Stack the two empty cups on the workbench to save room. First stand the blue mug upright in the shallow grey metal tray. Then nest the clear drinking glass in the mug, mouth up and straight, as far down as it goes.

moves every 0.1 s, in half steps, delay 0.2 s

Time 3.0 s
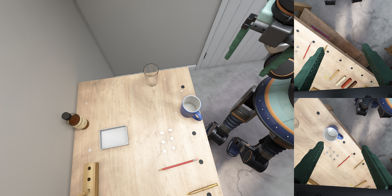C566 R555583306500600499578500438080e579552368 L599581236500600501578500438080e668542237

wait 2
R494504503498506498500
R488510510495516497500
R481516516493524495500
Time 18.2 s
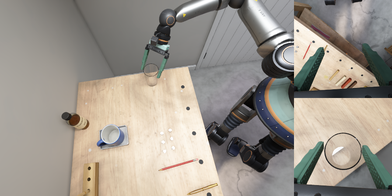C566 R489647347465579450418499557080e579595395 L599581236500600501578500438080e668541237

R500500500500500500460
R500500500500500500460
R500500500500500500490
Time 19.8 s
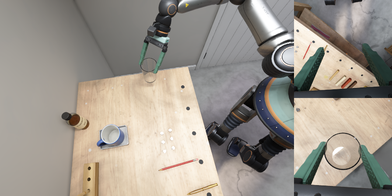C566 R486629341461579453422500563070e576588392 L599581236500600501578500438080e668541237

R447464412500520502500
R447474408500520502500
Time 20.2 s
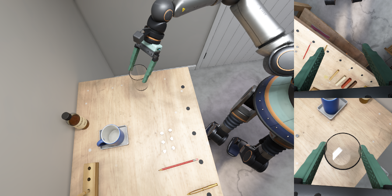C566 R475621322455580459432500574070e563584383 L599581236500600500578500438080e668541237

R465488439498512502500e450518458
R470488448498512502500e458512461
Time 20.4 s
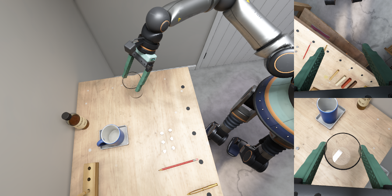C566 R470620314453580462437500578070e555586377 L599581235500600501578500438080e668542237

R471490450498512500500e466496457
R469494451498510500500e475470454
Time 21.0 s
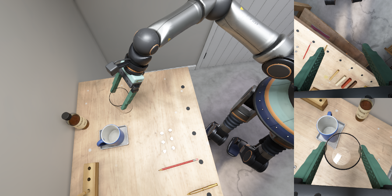C566 R460619298449580468447500585070e547579362 L599581236500600500578500438080e668541237

R487498476
hold
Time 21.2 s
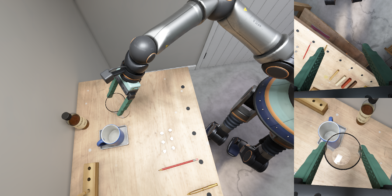C566 R458619293448580468448500585070e545576356 L599581235500600501578500438080e668542237

hold
hold
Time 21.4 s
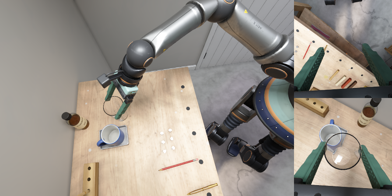C566 R457619292448579468448500585070e545575355 L599581236500600501578500438080e668542237

R494500489
R485500474
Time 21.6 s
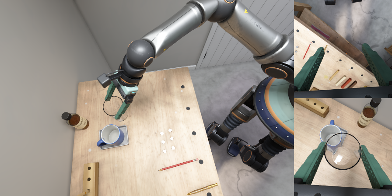C566 R457619292448579468448500585070e545575355 L599581236500600501578500438080e668542237

R476500458498500502500
R470502445
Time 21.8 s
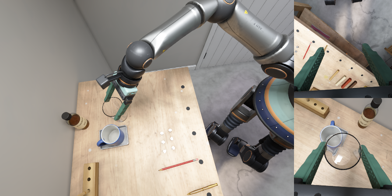C566 R456619289448579468448500585070e544574352 L599581236500600501578500438080e668542237

R467502439
R467504439
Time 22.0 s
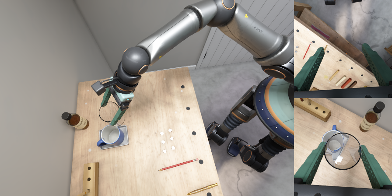C566 R452620283448579467448501585070e542574345 L599581236500600501578500438080e668542237

R473504452498500502500
R482508467
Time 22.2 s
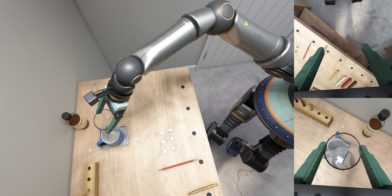C566 R449621276448579467448501585070e539574336 L599581236500600501578500438080e668542237

R491516483
R497528494
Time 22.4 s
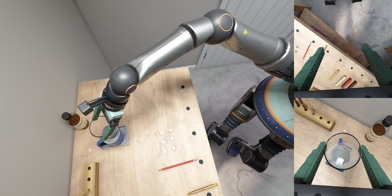C566 R446622273447578467448501585070e538576332 L599581236500600501578500438080e668542237

R500542502
R500554502
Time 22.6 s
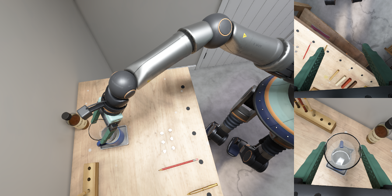C566 R446625272447578467448501585070e538577331 L599581235500600501578500438080e668542237

R500558500
R500560500
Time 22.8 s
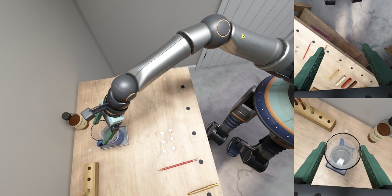C566 R446630272447578467448501585070e537578332 L599581236500600501578500438080e668542237

R500550500
R502544500
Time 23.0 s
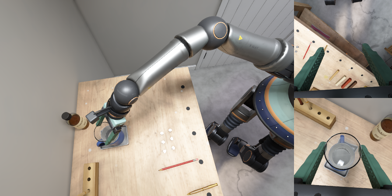C566 R446637272447578467448501585070e536580332 L599581236500600501578500438080e668542237

R500534500
R500526500
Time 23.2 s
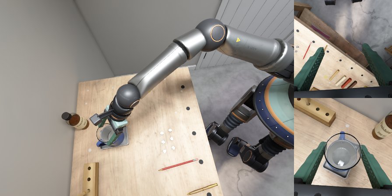C566 R446642272447578467448501585070e536581332 L599581236500600501578500438080e668542237

R500516500
R502512500
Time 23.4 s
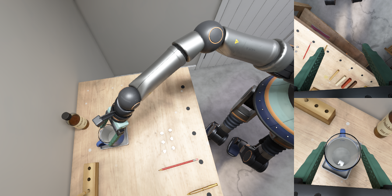C566 R446645272447578467448501585070e535582332 L599581236500600501578500438080e668542237

hold
R500508500
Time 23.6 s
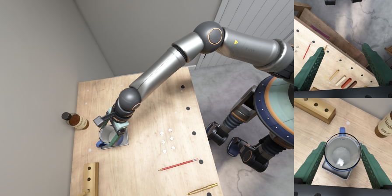C566 R446645272447578467448501585070e535583332 L600581236500600501578500438080e668542237

hold
hold
R500500500500500500500
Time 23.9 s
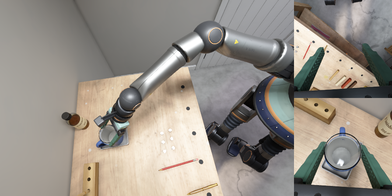C566 R446645272447578467448501585070e535583332 L600581236500600501578500438080e668542237

hold
hold
hold
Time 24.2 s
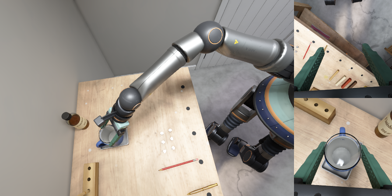C566 R446645272447578466448501585070e535582332 L599581236500600501578500438080e668542237

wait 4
R500500500500500500510
hold
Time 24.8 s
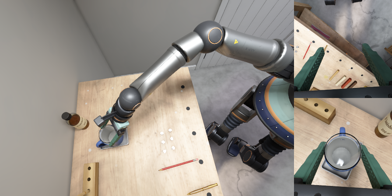C566 R446645272447578466448501585070e535582332 L599581236500600501578500438080e668542237

hold
hold
